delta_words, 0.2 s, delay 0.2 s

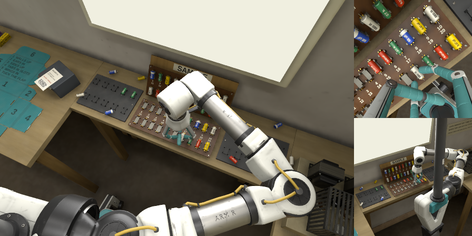R -3 834 371, 5 99 10, -9 10 -99, 50, tips 0 53 154, 17 10 200, -16 13 200. Base. Camera 873, -2 88 47, 100 2 0

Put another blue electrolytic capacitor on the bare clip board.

R left 89 up 29 away 33 tipnear 1 cw 19 tipleft 3 close 1t500500500i500500500m500497500 B500500500
